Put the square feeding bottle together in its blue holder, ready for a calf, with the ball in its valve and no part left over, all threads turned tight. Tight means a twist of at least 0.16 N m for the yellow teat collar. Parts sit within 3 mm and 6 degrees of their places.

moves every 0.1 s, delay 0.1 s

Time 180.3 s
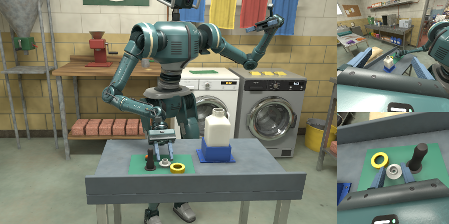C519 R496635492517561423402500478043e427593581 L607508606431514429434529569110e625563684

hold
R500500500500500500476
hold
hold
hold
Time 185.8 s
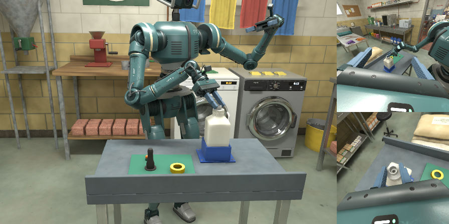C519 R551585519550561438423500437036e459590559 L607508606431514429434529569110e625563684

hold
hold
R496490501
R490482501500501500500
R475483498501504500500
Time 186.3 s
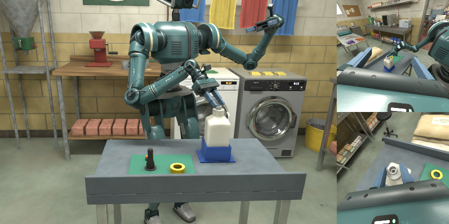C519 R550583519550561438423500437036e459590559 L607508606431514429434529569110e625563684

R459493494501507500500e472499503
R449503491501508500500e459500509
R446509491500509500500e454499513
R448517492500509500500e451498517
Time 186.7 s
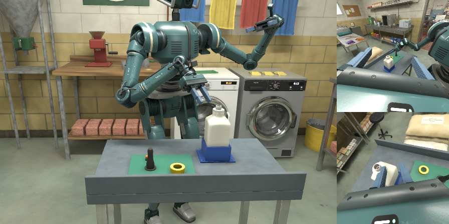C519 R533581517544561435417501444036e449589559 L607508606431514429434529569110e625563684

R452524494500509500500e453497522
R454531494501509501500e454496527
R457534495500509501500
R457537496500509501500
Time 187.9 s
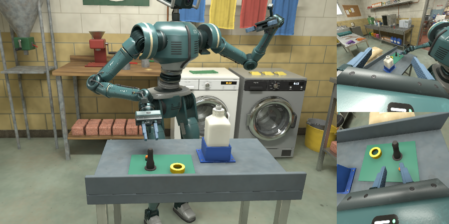C519 R480621510517563424402500478036e407581591 L607508607431514429434530569110e625563684

R494521492500505500500
R499510495
hold
hold
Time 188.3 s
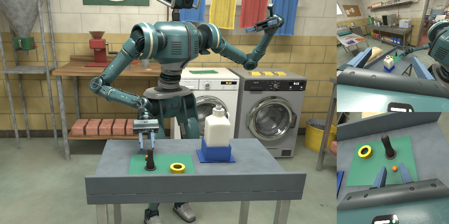C519 R477629507512563423401500484036e409584593 L607508606431514429434529569110e625563684

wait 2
R500507496
R501515492500500501500
R501517490
R501515492
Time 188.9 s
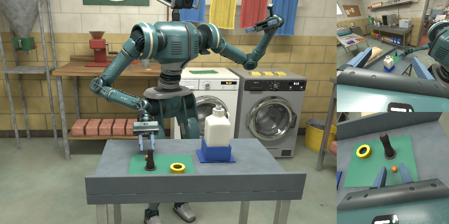C519 R477632506512563423401500484036e411585592 L607508607431514429434529569110e625563684

R500509496
hold
hold
R500499500501500500476
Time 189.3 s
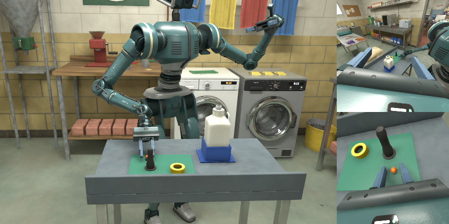C519 R477636504512563423401499484036e413587591 L607508606431514429434529569110e625563684

hold
R501500500500500500500
hold
R500500500
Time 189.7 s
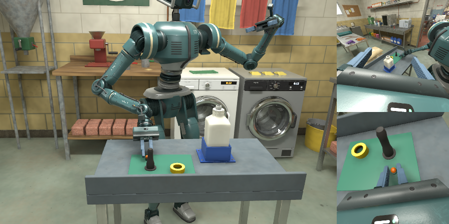C519 R477636504512563424401500484016e412587591 L607508606431514429434529569110e625563684

hold
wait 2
R500489500
R502476500500499500500
R510465501500496500500e493490491
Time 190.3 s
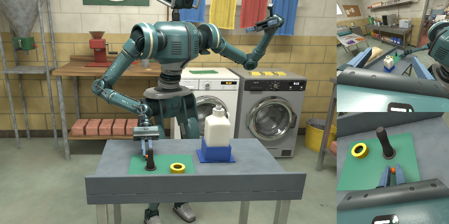C519 R477635504512563424401500484015e412586591 L607508606431514429434529569110e625563684

R520460503499494500500
R530459504499492499500
R537460505499491499500
R540461506500491500500
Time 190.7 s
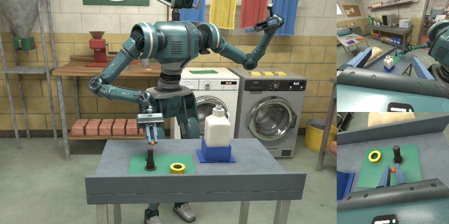C519 R485619505518563424403500477015e410583585 L607508607431514429434529569110e625563684

R540461507500491500500
R540461507499491499500e523508477
R540462507499491499500e528509477
R541461507499492499500e533508474
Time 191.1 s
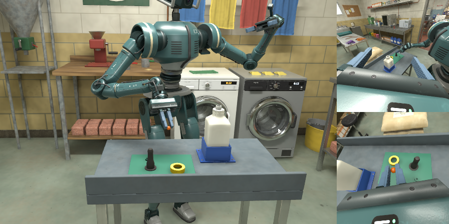C519 R501602508528562427407500464015e417584575 L607508606431514429434529569110e625563684

R542460507499491500500e536504472
R544464508500491500500e540504473
R545468509500491499500e543503475
R549474510499490499500e546503479
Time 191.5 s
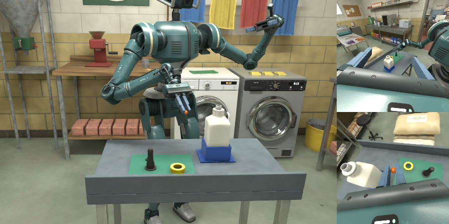C519 R519587511537561430412500453015e432587564 L607508606431514429434529569110e625563684

R551481512499490499500
R550489512499491499500
R547495512500492499500
R537500510500493500500
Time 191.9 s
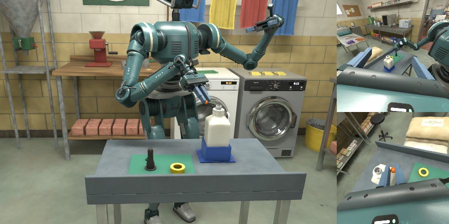C519 R539578516547560435419500441015e451587556 L607508606431514429434529569110e625563684

R525502507500495500500e519502501
R512502504
hold
R500500500
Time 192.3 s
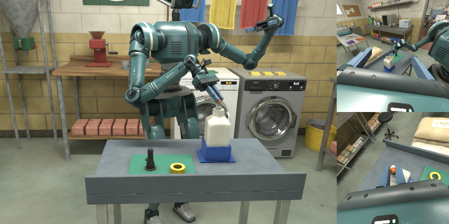C519 R551578519552560439424500436015e460588556 L607508606431514429434529569110e625563684

hold
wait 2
R500503500
R500507500
R500509500
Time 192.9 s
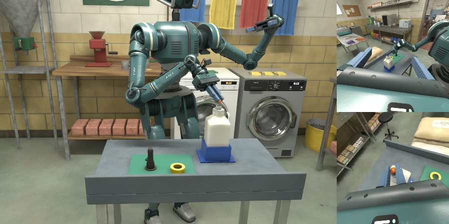C519 R551579519552560439424500436015e460588556 L607508606431514429434529569110e625563684

R500508500
hold
R500501501500500500521
hold
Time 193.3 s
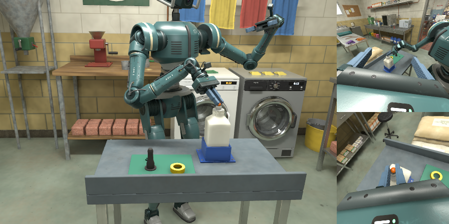C519 R551582519552560439423500436015e459589557 L607508606431514429434529569110e625563684

R500500500
hold
hold
hold
hold
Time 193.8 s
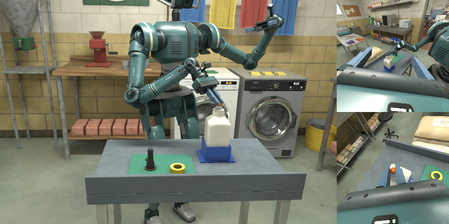C519 R551582519552560439423500436017e459589557 L607508606431514429434529569110e625563684

hold
hold
hold
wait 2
R491496497500502500500
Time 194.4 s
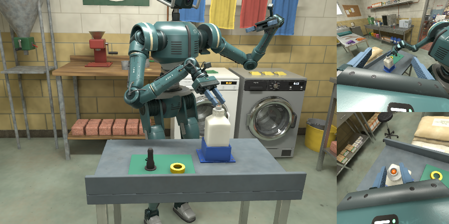C519 R551582519552560439423500436036e459589557 L607508606431514429434529569110e625563684

R479493494500503500510
R464495489500506500500
R453500485500508500500e462499506
R447508484500509500500e455499512
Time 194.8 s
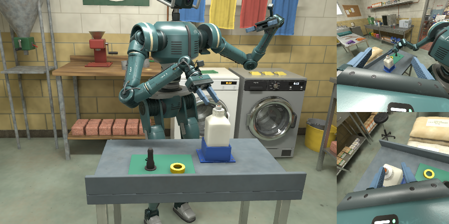C519 R540580516548560436420500441046e453588556 L607508607431514429434529569110e625563684

R447516486500509500500e451498517
R449525488499510500500
R453531491499510500500
R454536492500510500500
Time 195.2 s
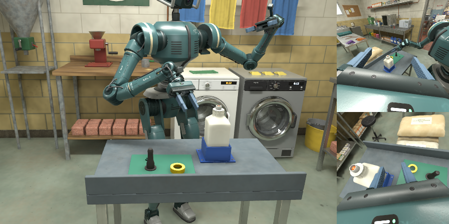C519 R519588510539559429412500452046e433587563 L607508606431514429434529569110e625563684

R456537493500509500500e464494529
R456539493500509500500e468494530
R455539493500510500500e472494529
R456537493500510501500e477493526
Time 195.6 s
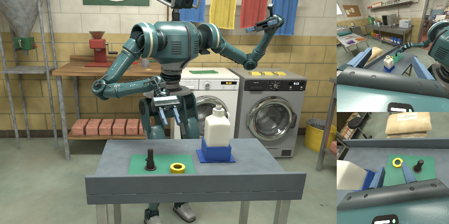C519 R500603507530559425407501464046e417584575 L607508607431514429434529569110e625563684

R457537493500509501500e482495525
R461536489500509500500
R468533484500509500500
R482523481500508500500
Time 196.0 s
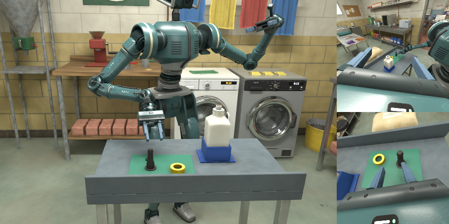C519 R483618503519559422403501477046e409582585 L607508607431514429434530569110e625563684

R493515482500505500500
R500506489500503500500
R500502496
hold
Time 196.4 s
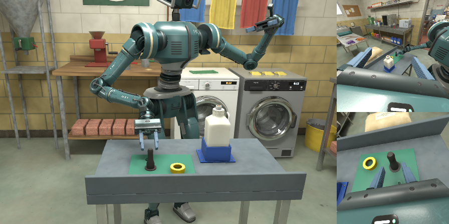C519 R480624497514559421401501483046e412584585 L607508606431514429434529569110e625563684

hold
hold
R502503493
R503506485500499501500
R503507483
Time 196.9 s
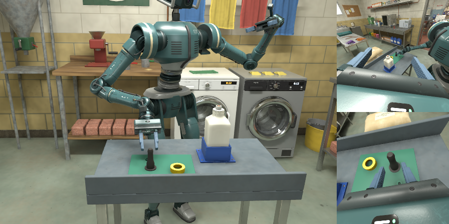C519 R480624496514559421401500483046e413585584 L607508607431514429434529569110e625563684

R502506484
R502506487
R502505488
R501503493
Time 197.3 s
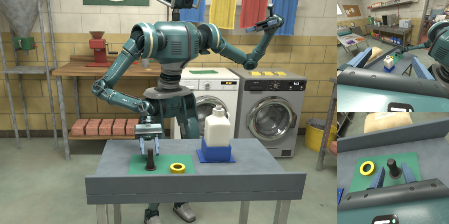C519 R481627489514559421402500483046e416586580 L607508607431514429434529569110e625563684

hold
R500500500
R500500500500500500474
hold
hold
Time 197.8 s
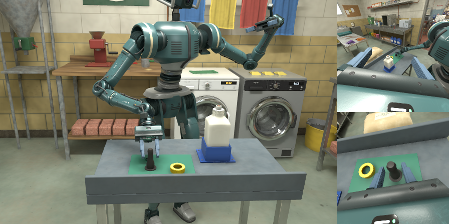C519 R482628487514560421402500483045e417586579 L607508607431514429434529569110e625563684

hold
hold
hold
hold
hold
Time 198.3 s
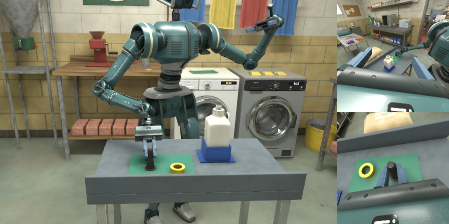C519 R482628487514560421402500483022e417586579 L607508606431514429434529569110e625563684

R500488500
R502475501500499500500
R510462504500496500500e493489491
R520456508500494500500
